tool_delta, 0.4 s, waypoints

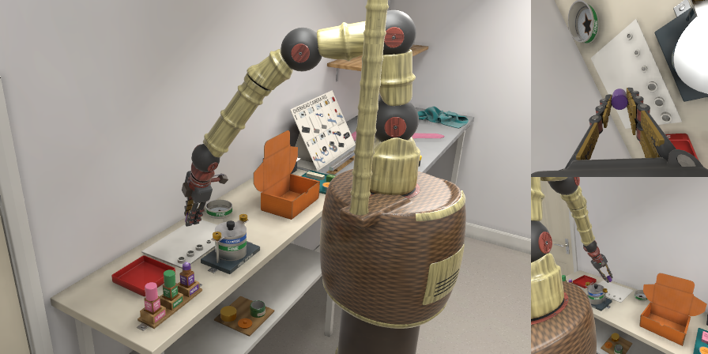R -235 801 1511, -25 89 39, 46 46 -76, 29. Base. Camera 913, 1 40 92, 100 -1 0

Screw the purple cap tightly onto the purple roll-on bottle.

R465552453513498423471 B500500500
